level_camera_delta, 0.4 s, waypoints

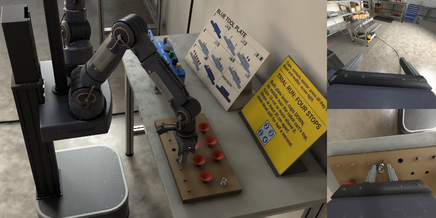R 126 1079 979, 0 100 0, -25 0 97, 30. L -633 805 1794, -75 41 -52, -57 0 82, 110. Base. Camera 1102, 4 66 75, 100 -6 0

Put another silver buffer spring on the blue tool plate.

R500500500500500500483 L500500500500500500500
